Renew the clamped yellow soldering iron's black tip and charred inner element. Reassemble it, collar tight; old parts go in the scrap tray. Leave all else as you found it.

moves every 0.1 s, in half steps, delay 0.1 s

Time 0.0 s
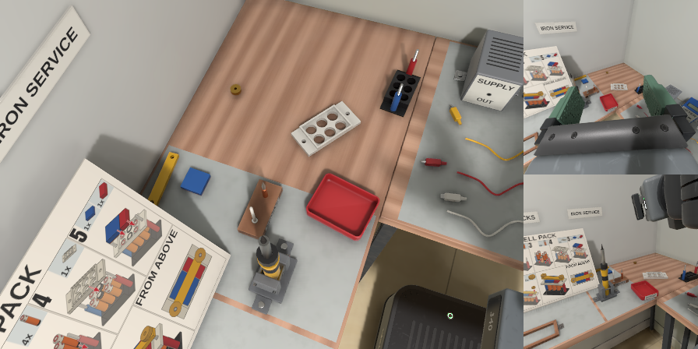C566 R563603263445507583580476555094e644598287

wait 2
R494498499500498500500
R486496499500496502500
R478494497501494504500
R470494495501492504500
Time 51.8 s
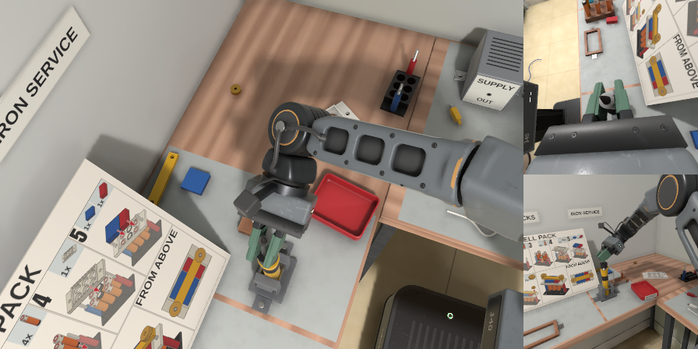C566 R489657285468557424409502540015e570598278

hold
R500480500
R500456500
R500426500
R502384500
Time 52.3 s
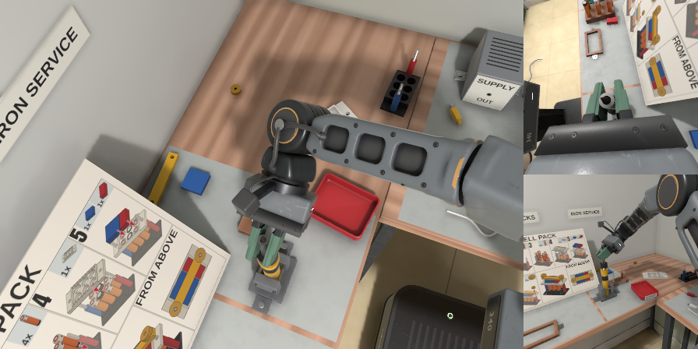C566 R488656285468557424409503540015e570598278

R507496497500500500500
hold
hold
hold
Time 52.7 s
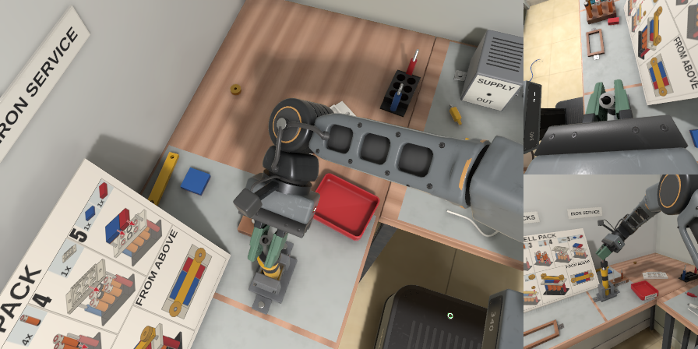C566 R489655285469557424409504540015e571598277

hold
hold
hold
hold
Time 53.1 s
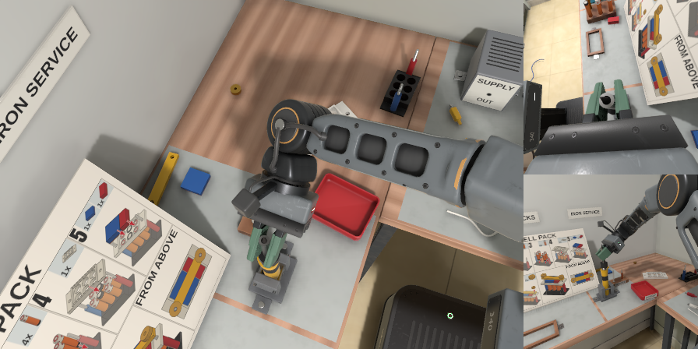C566 R489655285469557424409504540015e570598278

hold
R500504502500500502500
R498508501501500502500
R498510501501500502500
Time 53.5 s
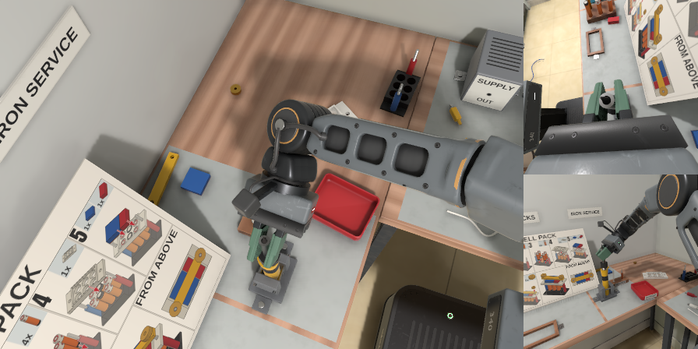C566 R489656285469557424408504540015e570598278

R498508501501500502532
hold
hold
hold
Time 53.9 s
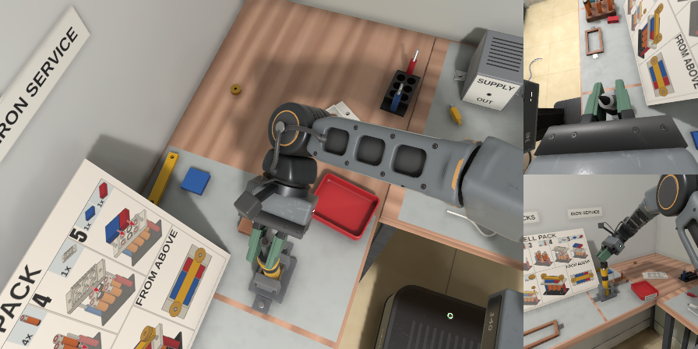C566 R489657285468557425409501540016e570598278

R500502502498500500500
hold
R500500500
hold
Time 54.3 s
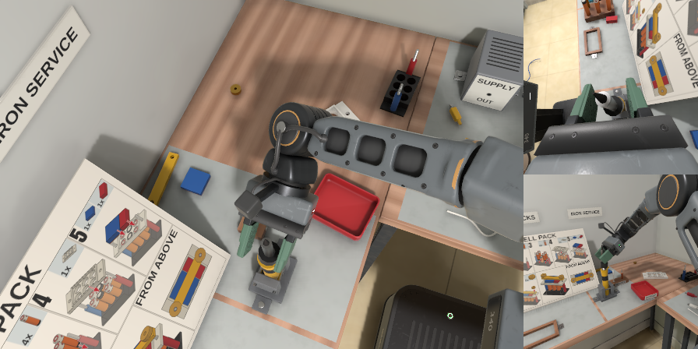C566 R489657285468557424409502541047e570598278

R500500500500502500500
R498502500500514500500
R496506501498528501500
R493510503495544503500
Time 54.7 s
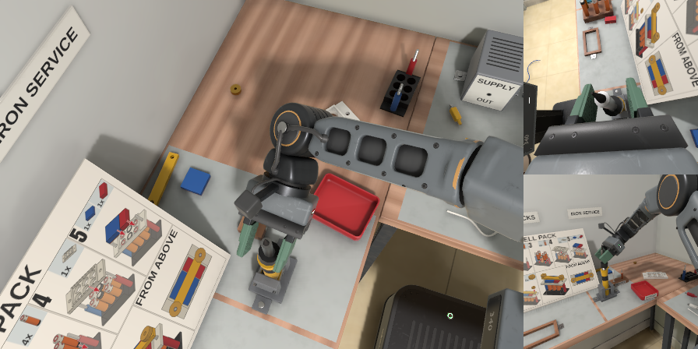C566 R488658286465557426410502544047e571598277

R493514504495554503500
R492514506497558503500
R492514506497560503500
R492514506497560505500
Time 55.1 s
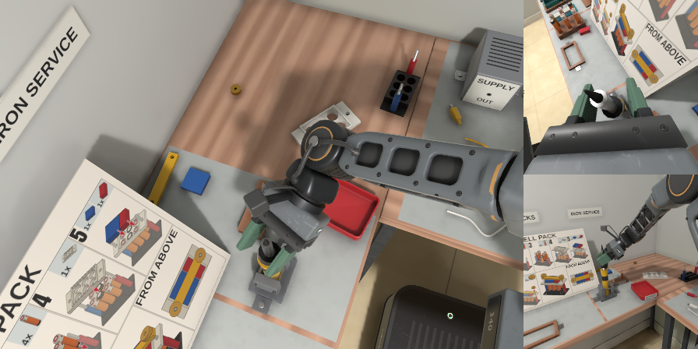C566 R487660287440554442432502573047e578591273

R494514509497560505500
R496514509499558506500
R496514509499558506500
R498512510499556506500
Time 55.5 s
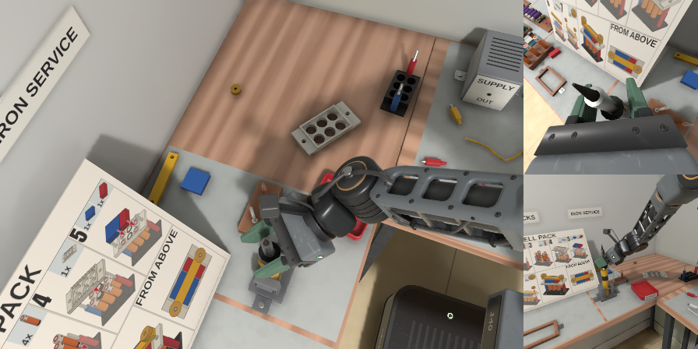C566 R486664288419551472468502595047e584587266

R499512512499554504500
R500512510501548504500
R500510508501538504478
R501506504500524502500
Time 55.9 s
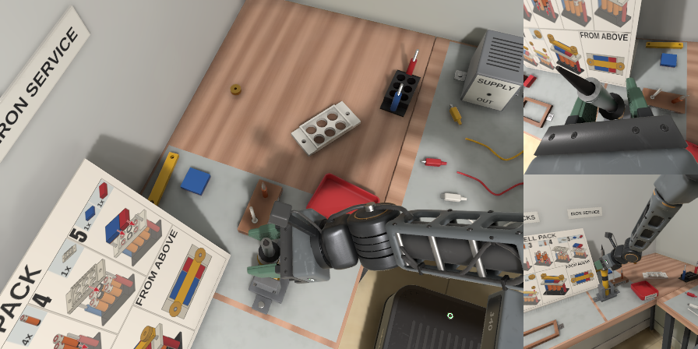C566 R486666290413549504506502600047e586585261

hold
hold
hold
hold
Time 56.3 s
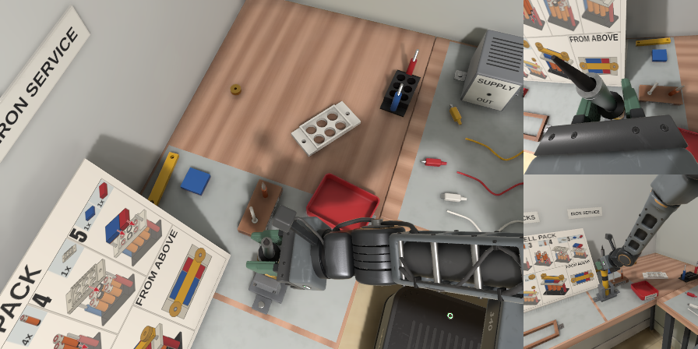C566 R486667291413548514516502599034e586584260

hold
R498498500500490500500
R499498498500478500500
R499498496500462500500
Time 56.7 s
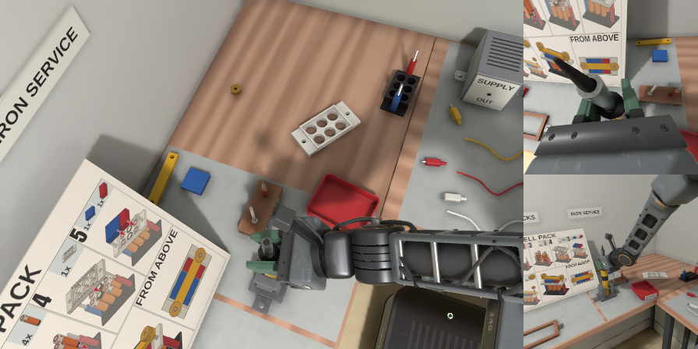C566 R486667291413548511514502599033e586585260

R500500490500448500500
R501500488500434500500
R503502486500422500500
R508502485500416498500
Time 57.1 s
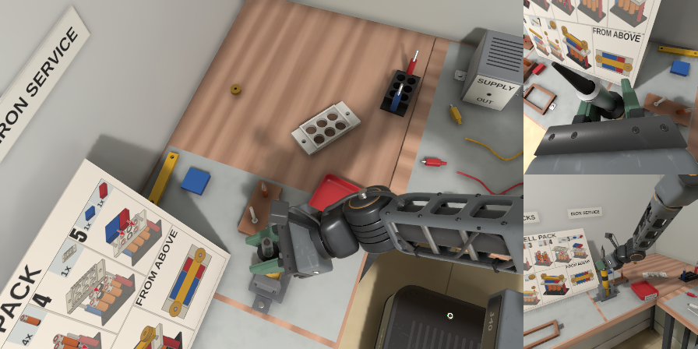C566 R486667289414547481479502598033e583587266

R509502486500412498500
R511500488500412500500
R512500493500412500500
R513500495500416500500
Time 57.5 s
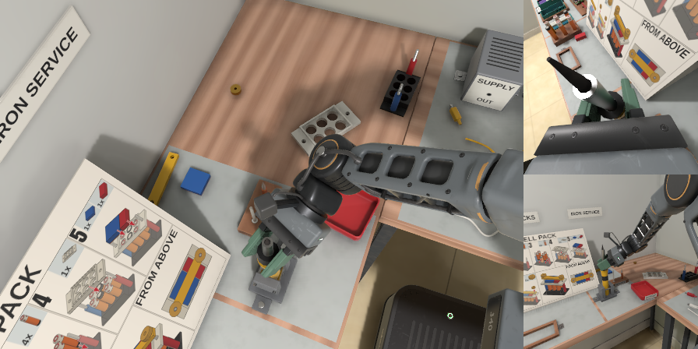C566 R487666286441547434427502568033e574596277

R513498495500424500500
R511496496500436500500
R507494497500454500500
R504494499498472500500
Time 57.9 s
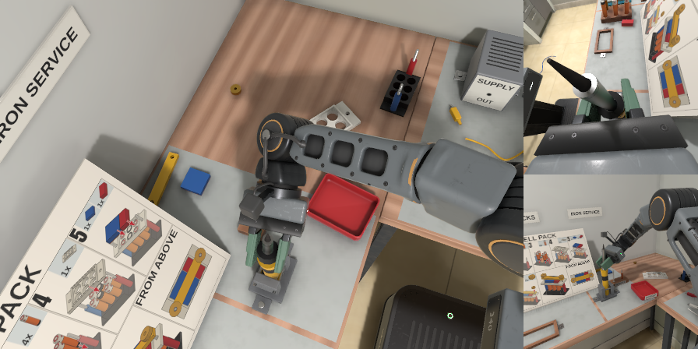C566 R490666285484547413402502519033e562609284

hold
hold
R500498500500500502500
hold
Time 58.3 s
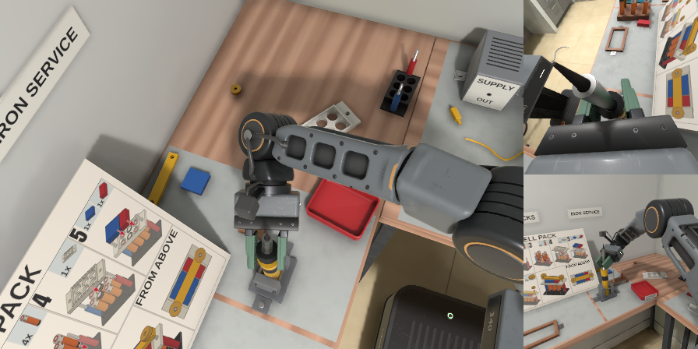C566 R490665285495546411400502507033e559613285

hold
hold
R499500498
R497502495
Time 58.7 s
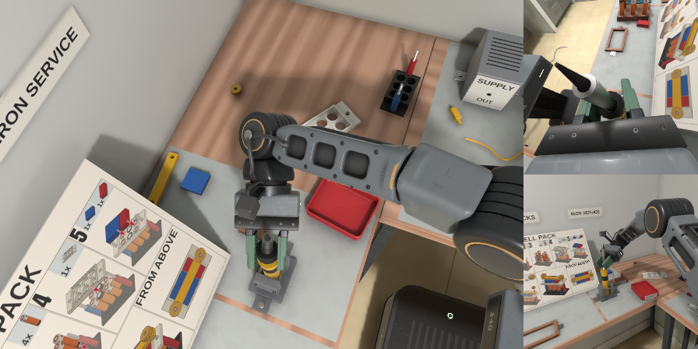C566 R490665285495546411400502507033e559613285

R499504496
R500506500500500500513
R502504500
hold
hold
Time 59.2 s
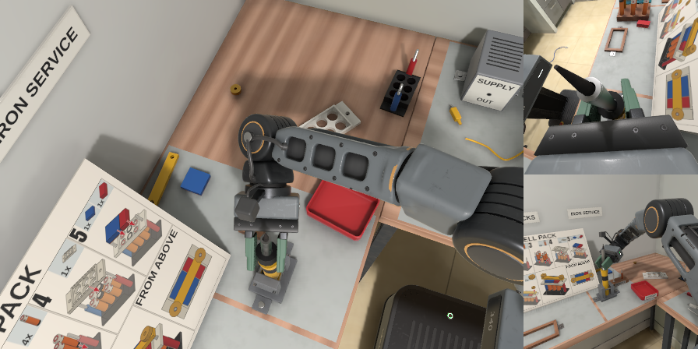C566 R490666284495546411400501507033e559613284

hold
hold
R500498502500502500500
R498488501504512499500
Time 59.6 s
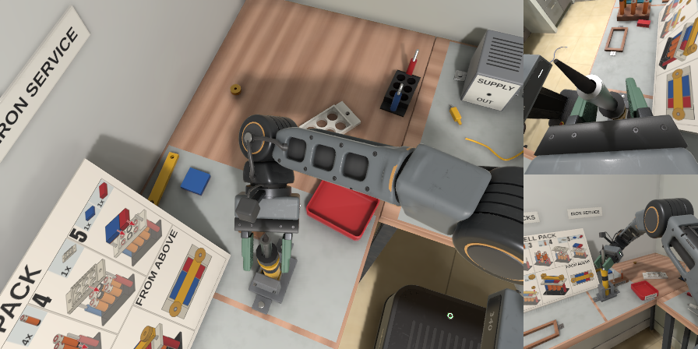C566 R490666284495546411400502507046e559613284

R495478503509524498500
R497470503513532499500
R497468503513534497500
R495470503511532496500
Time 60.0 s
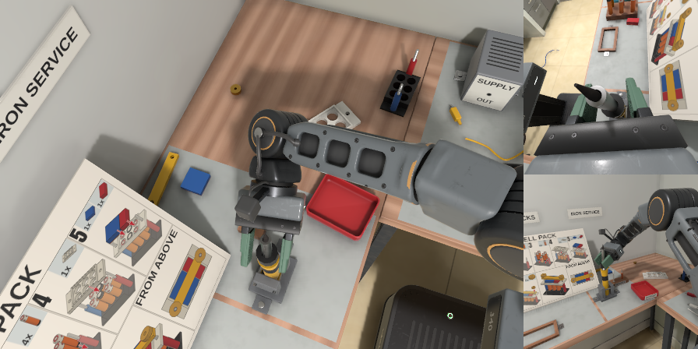C566 R489662285482551416402502522046e564606282

R495474503509528498460
R497486503506518499460
R500494502502508499460
R500500502500500500460
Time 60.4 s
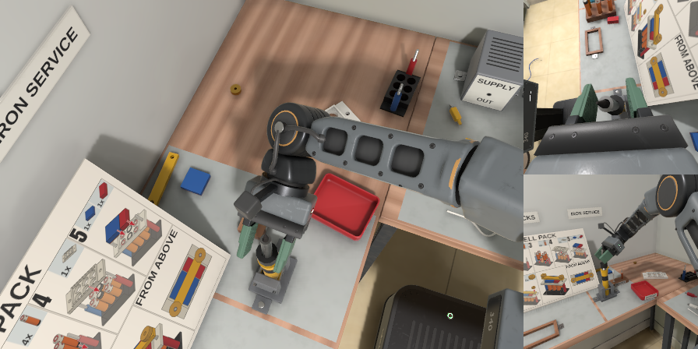C566 R489657285468557424408502540044e570598278

R500500500500500500465
R500500500500500500500
hold
hold
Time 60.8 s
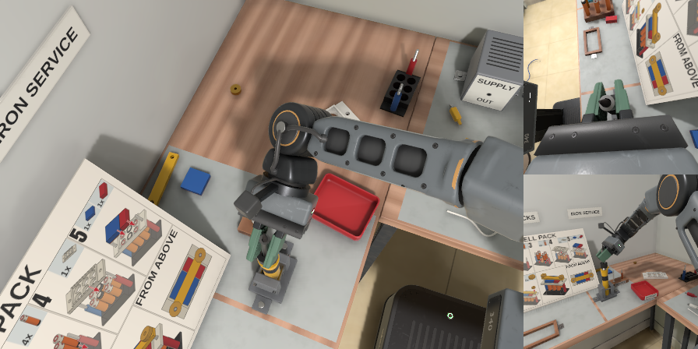C566 R489657285467557425409502541015e570598278

hold
R500498500
R500494500
R500490500
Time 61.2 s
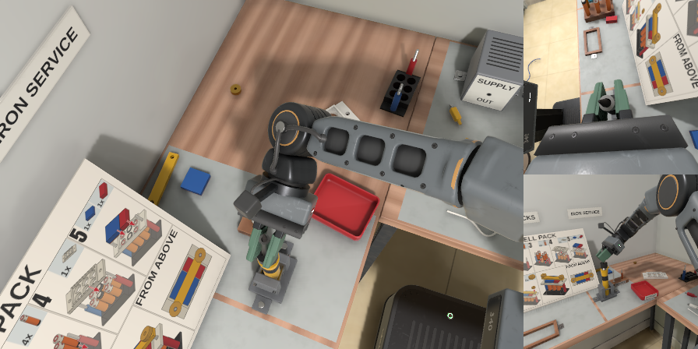C566 R489657285468557424409502541015e570598278

R500490500
R500490500
R502486500
R502482500
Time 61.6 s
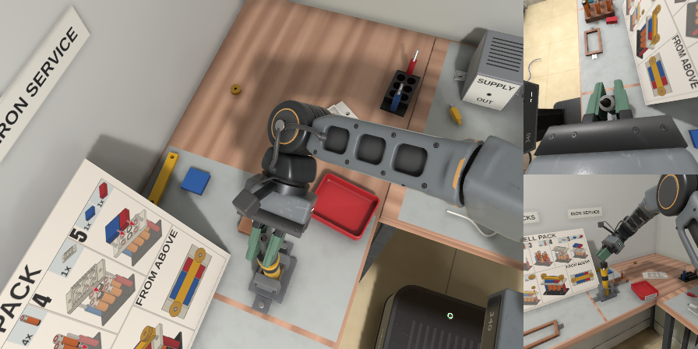C566 R489656285468557425409502541015e570598278

R502504500500500500500
hold
hold
hold
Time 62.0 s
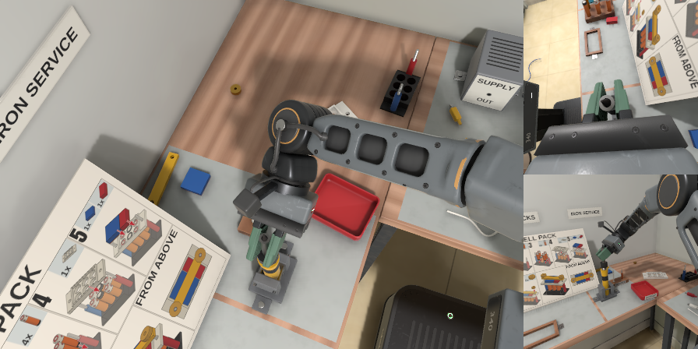C566 R488656286468557424409502541015e570598278

hold
hold
R502498500500498500500
R502496500500492500500
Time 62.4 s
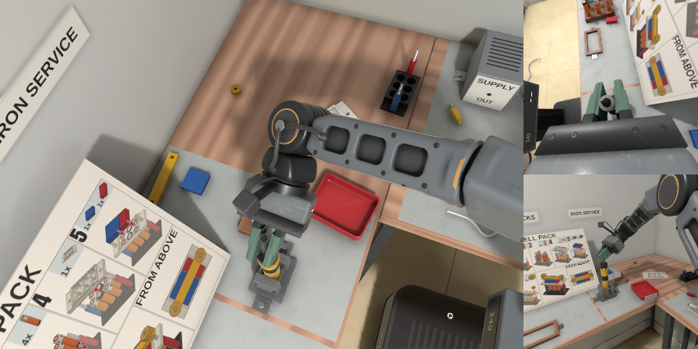C566 R489656285468557424409502540015e570598278

R502494500500486500500
R504492499500478500500
R506490499500470502500
R506494499500466500500
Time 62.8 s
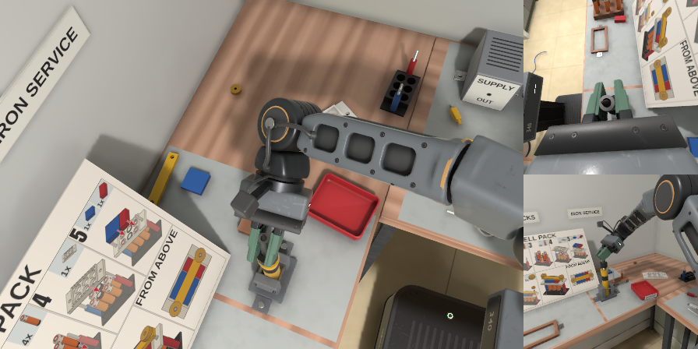C566 R489655285477557421404502529015e568600279

R504500499498466500500
R504500499500468500500
R504496499500472500500
R502494499500482500500
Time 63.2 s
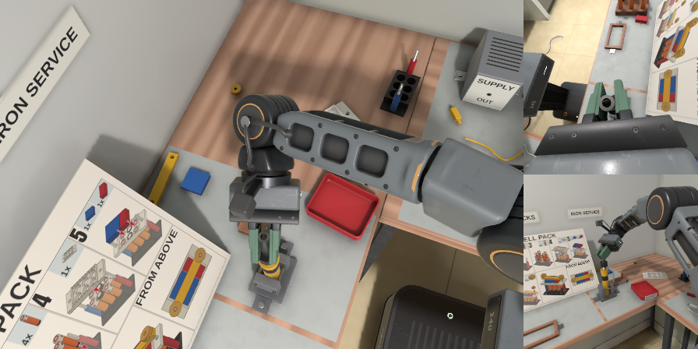C566 R490655285496557418400501505015e562607281

R502492500500488500500
R502490500
R500492500
hold
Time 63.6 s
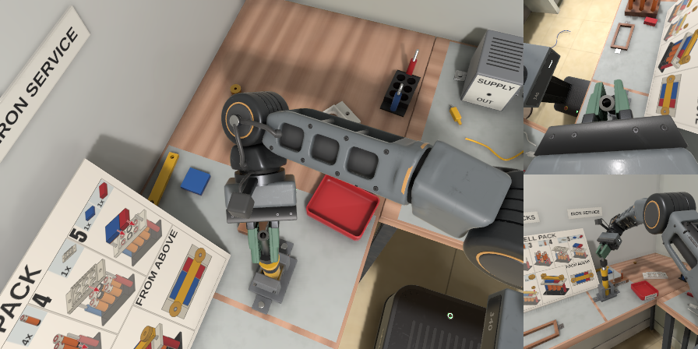C566 R491653285503557418400501498015e560609282

R500498500
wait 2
R500480500500508500500
R498458500500516500500
R498436500500524500500
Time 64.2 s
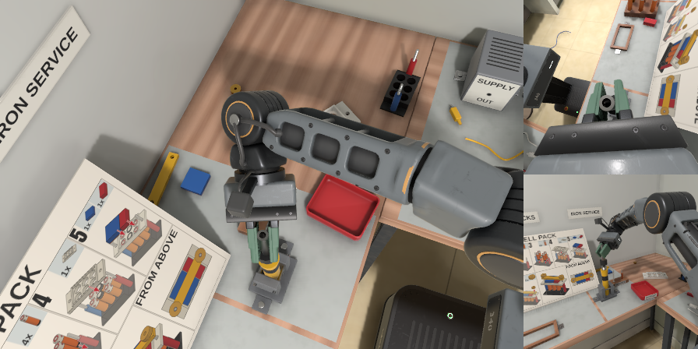C566 R490651285501557418400502500015e561609281

R496424499500530500500
R496418499502532500500
R496416499502532500500
R500420500500528500500
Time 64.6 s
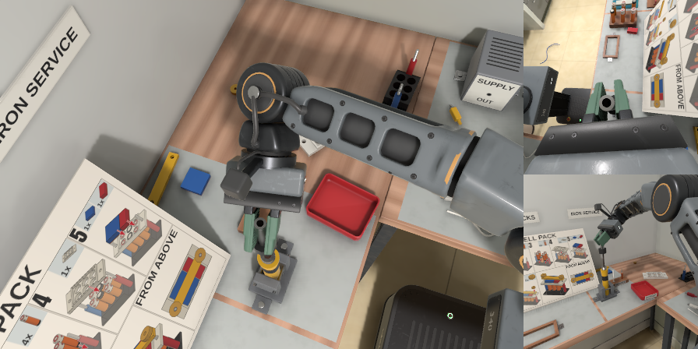C566 R490636285485557419402502519015e568600278

R506424499500524500500
R515444497500518500500
R519474496500514500500
R523518497500516500500
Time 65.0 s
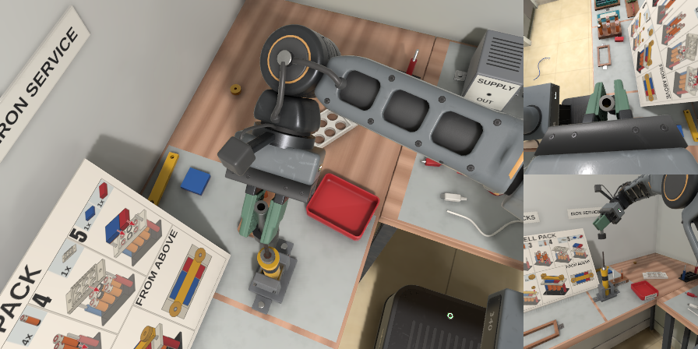C566 R491621285471558424407502536015e575594274

R528556496500520500500
R530584495500522500500
R530600497500522498500
R527606498500522498500
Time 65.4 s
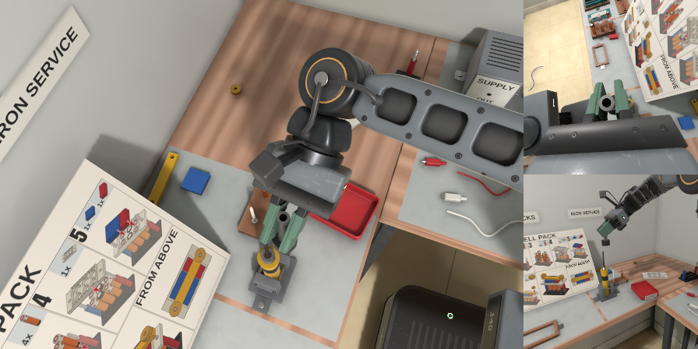C566 R496631284461557428413502549015e583588270

R525608498502522500500
R523606497502520500500
R523608499500520498500
R523608499500520498500
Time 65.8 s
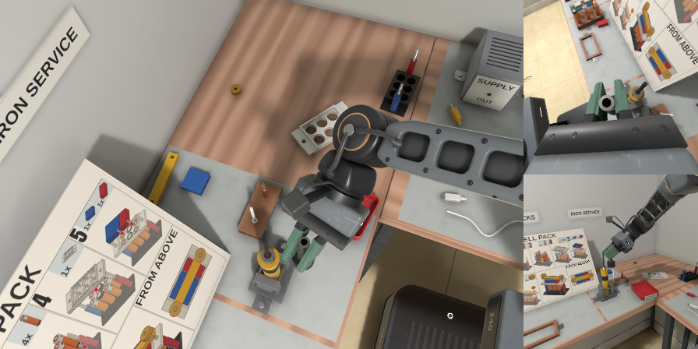C566 R502653283450558436422502562015e587586268

R523608499500520500500
R523606499500520500500
R521606499500520500500
R517598498502516499500
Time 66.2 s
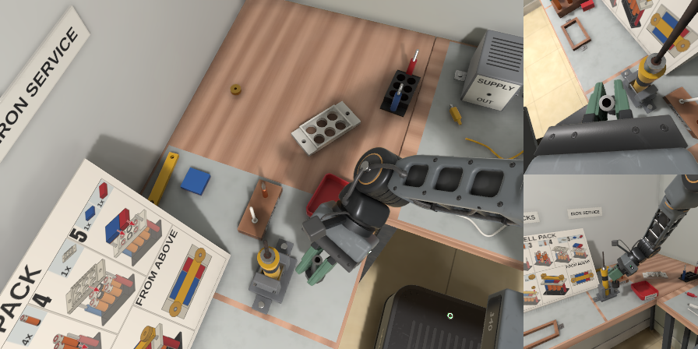C566 R507676283441558444432502573015e584588272

R515590499502512499500
R508566500500508500500
R504544501
R502528500
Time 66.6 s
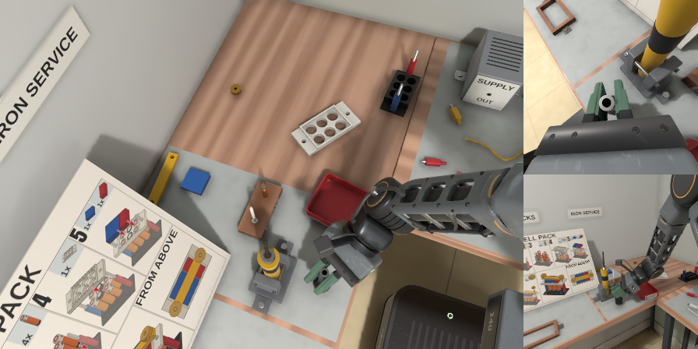C566 R510695283437559450439502579015e577594278

R500520500
R500510500
hold
hold
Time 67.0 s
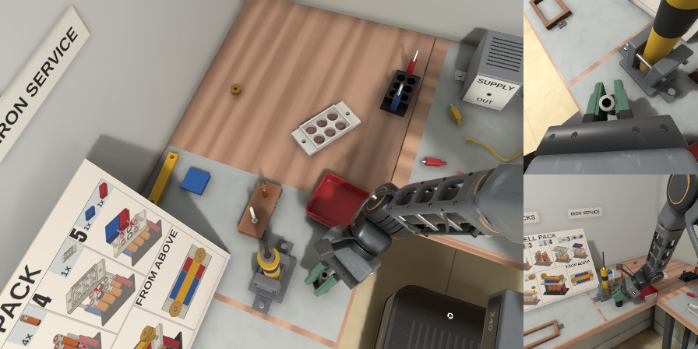C566 R510699283436559450439502579015e575596280

R500500500
R500496500
R500492500
R500486500
R500482500
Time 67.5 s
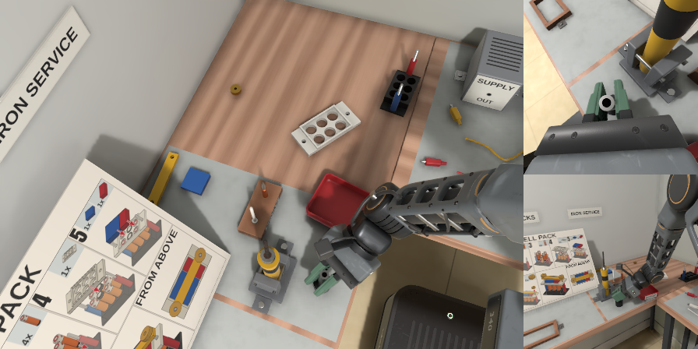C566 R510698283437559450439502579015e576596279

R500480500
R500480500
R500480500
R500478500
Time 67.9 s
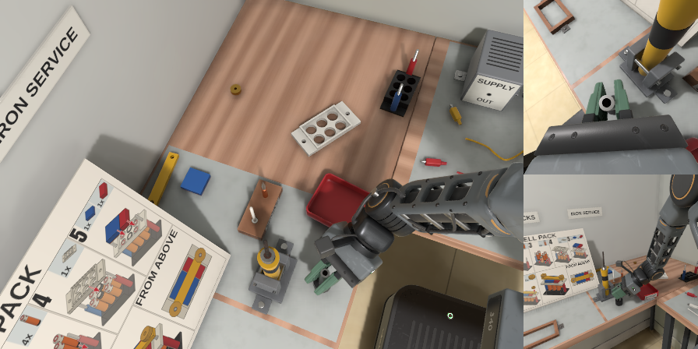C566 R510694283437559450439502579015e578594278

R500480500
R500488500
hold
hold
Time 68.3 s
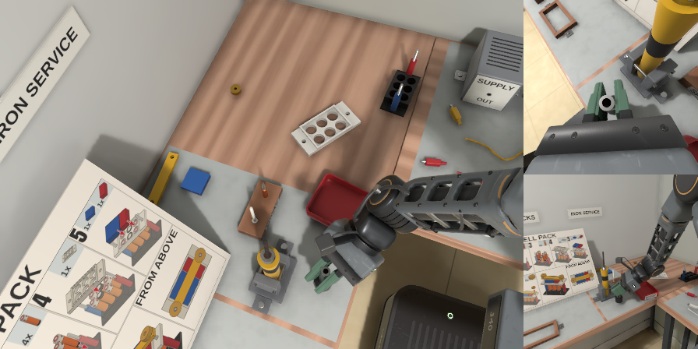C566 R510691283437559450439502579015e580592276

hold
R500486502
R498468501
R496448501
R494438499500498500500
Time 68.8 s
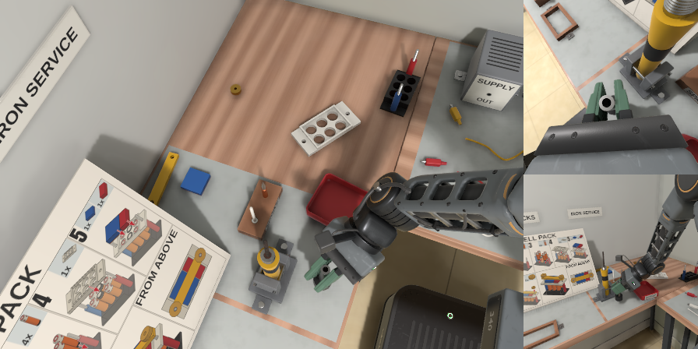C566 R510688283436559450439502579015e581590275

R494432499
R496430501500498500500
R494428501500498500500
R494428501500498500500
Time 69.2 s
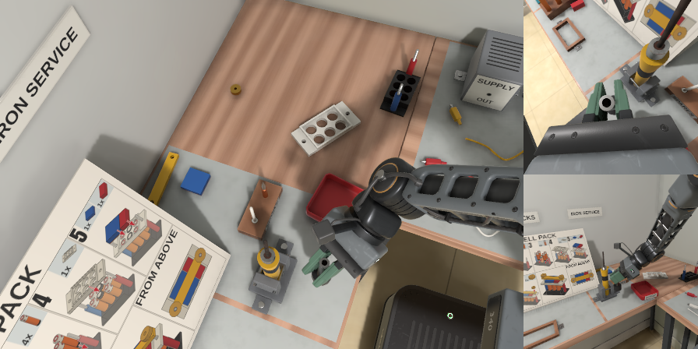C566 R509674283437559449438502579015e588586269

R494430501500498500500
R494428501500498500500
R494428501500498500500
R492430500500498500500
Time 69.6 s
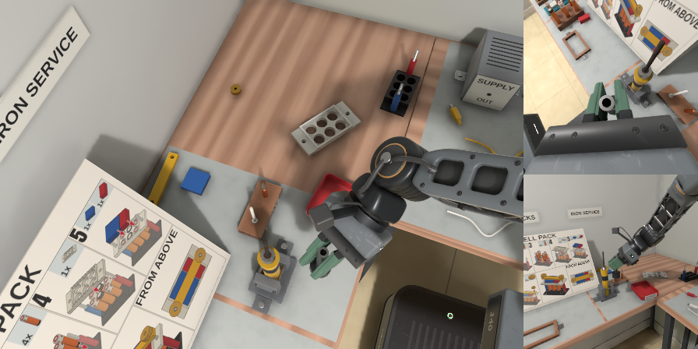C566 R507659283438559449437502578015e593583264

R487434501500498500500
R483436502
R479442503
R476452505
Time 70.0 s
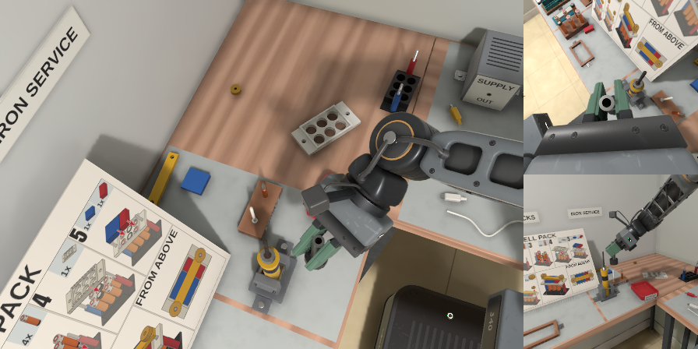C566 R504645283439559448436502577015e596582261

R476462505
R481472504
R489484502
R496494501
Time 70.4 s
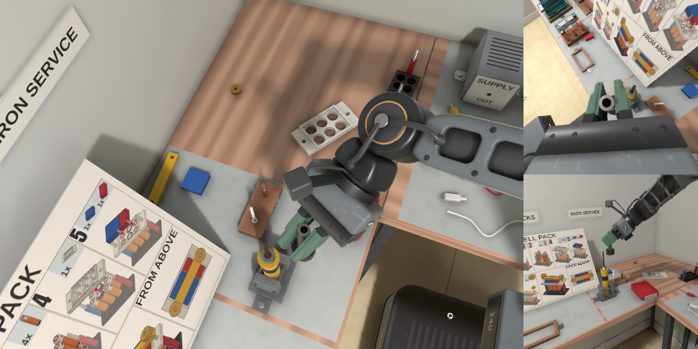C566 R500636284439559448436502577015e595582261

hold
hold
R483500504
R465500508
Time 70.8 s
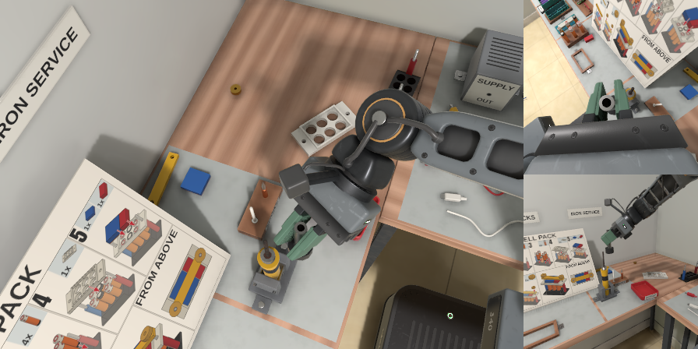C566 R499636284438559448436502577015e595582261

R452500512
R450500511500500500500
R461506507
R472512506
